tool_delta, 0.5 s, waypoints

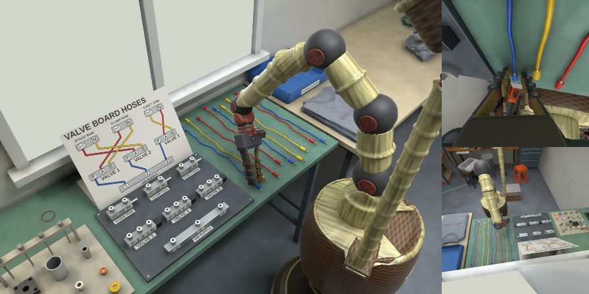R 123 1022 899, 19 76 -62, 78 27 57, 22. Base. Camera 1049, 0 69 72, 100 1 0

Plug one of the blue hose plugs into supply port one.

R498500473500500500500 B500500500
